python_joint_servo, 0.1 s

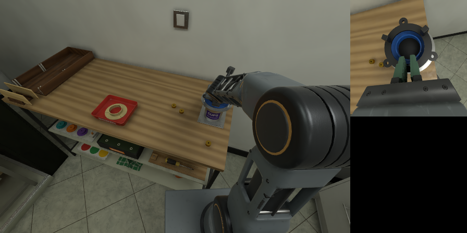R joints 0 5 124 -50 18 -114, 523 -45 186, 61 -24 -75, -37 -93 -1, 11. Torso joints 477. Base. Head -2 50. Camera 17 163 661, 64 -2 -77, -4 -100 0
arm.servo_j([-0.001, 0.083, 2.165, -0.881, 0.320, -1.989])
arm.gripper.move(0.011)
torso.move(0.477)
base.move(0.000, 0.000, 0.000)
head.move(-0.035, 0.873)

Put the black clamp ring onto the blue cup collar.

arm.servo_j([0.006, 0.114, 2.171, -0.961, 0.296, -1.906])
arm.gripper.move(0.000)
head.move(-0.032, 0.873)
